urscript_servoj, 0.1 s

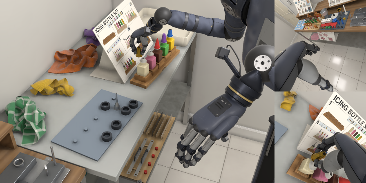R joints -36 28 50 118 26 -74 33, 260 -604 174, 0 0 -100, 56 -83 0, 15, tips 14 32 124, 24 61 126, 6 62 125, -10 43 56, -22 41 51. L joints 79 53 -58 124 63 -97 61, 498 201 437, 0 0 -100, -100 0 0, 96, tips 15 12 123, 21 -106 124, 4 -106 125, -13 -107 122, -28 -104 102. Torso joints 888. Camera 856 610 997, -34 -71 -62, -90 44 0
servoj([-0.6262, 0.4970, 0.8717, 2.0595, 0.4568, -1.2889, 0.5802]) # right
rq_move(214) # right
set_thumb([0.014, 0.032, 0.124]) # right
set_index([0.024, 0.061, 0.126]) # right
set_middle([0.006, 0.062, 0.125]) # right
set_ring([-0.010, 0.043, 0.056]) # right
set_little([-0.022, 0.041, 0.051]) # right
servoj([1.3804, 0.9243, -1.0107, 2.1610, 1.0980, -1.6989, 1.0665]) # left
rq_move(0) # left
set_thumb([0.015, 0.012, 0.123]) # left
set_index([0.021, -0.106, 0.124]) # left
set_middle([0.004, -0.106, 0.125]) # left
set_ring([-0.013, -0.107, 0.122]) # left
set_little([-0.028, -0.104, 0.102]) # left
set_torso([0.888])

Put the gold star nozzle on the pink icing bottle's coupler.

servoj([-0.7346, 0.4742, 1.0144, 2.0645, 0.5802, -1.2565, 0.4983]) # right
rq_move(253) # right
set_thumb([0.016, 0.044, 0.121]) # right
set_index([0.023, 0.054, 0.124]) # right
set_middle([0.006, 0.058, 0.124]) # right
set_little([-0.021, 0.041, 0.052]) # right
servoj([1.3800, 0.9244, -1.0111, 2.1618, 1.0968, -1.6987, 1.0671]) # left
